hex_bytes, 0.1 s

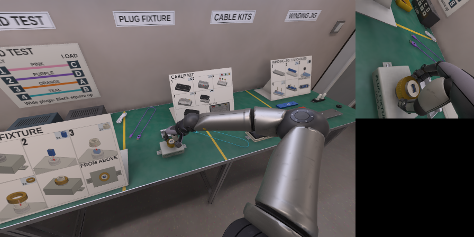R -30 499 416, 0 100 0, -78 0 62, 39, tips 13 14 104, 20 66 105, 5 65 105, -8 34 52. Base. Camera 1357, 0 64 77, 100 0 0

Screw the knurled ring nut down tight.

8027FF808804801A16B23800800800800800800800800800800800800800800800
